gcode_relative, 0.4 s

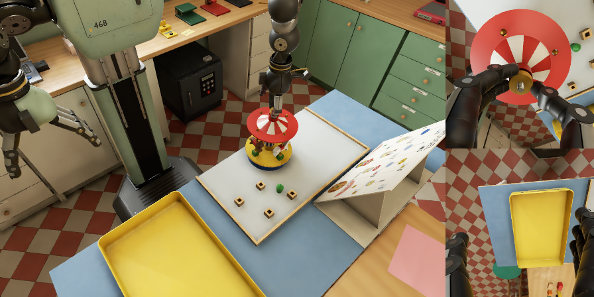R 425 -298 397, 0 0 -100, 0 100 0, 126, tips 0 -75 145, 23 74 147, 0 74 147, -23 74 147. L 487 274 230, 0 0 -100, 81 -58 0, 23, tips 0 22 145, 23 -10 146, 0 -19 147, -23 -84 143. Base. Camera 913 -256 811, -52 40 -76, 62 78 -2

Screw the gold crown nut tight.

T2 G91 G1 X-1.2 Y4.2 Z-0.2 A0.0 B0.2 C-46.2 S8.5
